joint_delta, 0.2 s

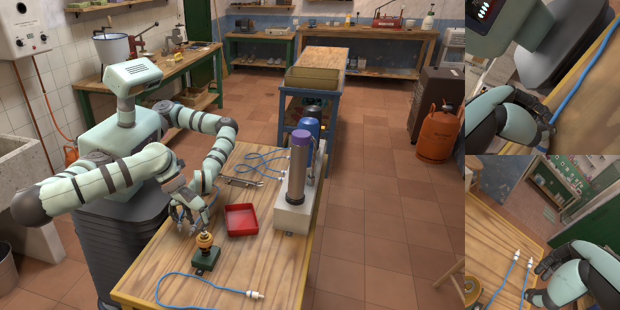R joints 104 100 -71 126 -128 95 -141, 473 -318 1073, 0 0 -100, 97 -26 0, 23, tips 13 22 104, 18 57 105, 3 57 105. L joints 102 16 -86 90 -74 83 59, 301 -116 875, 0 -12 -99, 100 5 -1, 1, tips 15 -34 104, 21 -51 106, 5 -45 105. Torso joints 191. Base. Camera 772 -902 1662, -27 82 -50, 95 31 -2

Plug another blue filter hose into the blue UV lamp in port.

R500500500500500500500499t500500500i500501500m500499500 L521521517519509512513499t501484493i497512496m500509495
